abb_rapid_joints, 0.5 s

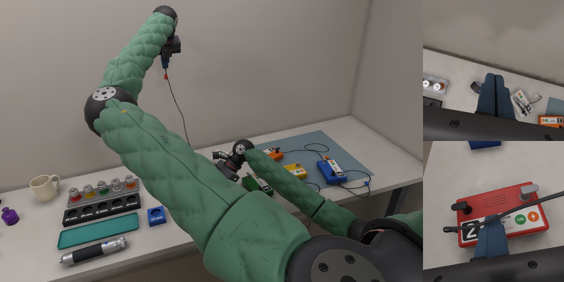R joints 34 -7 -29 77 53 -88 119, 799 235 43, -11 71 -70, 99 16 1, 0. L joints 100 30 -86 58 75 -80 -149, 1106 308 481, 46 8 -88, 7 -100 -6, 1. Torso joints 737. Camera -66 406 845, 82 -18 -54, -26 -96 -8
T_ROB_R: MoveAbsJ [34.2,-6.9,-28.7,76.9,52.5,-88.2,119.0], vmax, fine, tool0;
T_ROB_R: g_MoveTo 0.0;
T_ROB_L: MoveAbsJ [99.6,30.2,-85.7,57.6,74.7,-79.6,-149.5], vmax, fine, tool0;
T_ROB_L: g_MoveTo 0.9;
Set_torso [737.0];

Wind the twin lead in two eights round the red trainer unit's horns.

T_ROB_R: MoveAbsJ [34.2,-6.9,-29.0,76.2,52.1,-88.2,118.9], vmax, fine, tool0;
T_ROB_L: MoveAbsJ [97.5,32.7,-85.6,60.3,73.7,-78.1,-149.0], vmax, fine, tool0;
T_ROB_L: g_MoveTo 0.2;
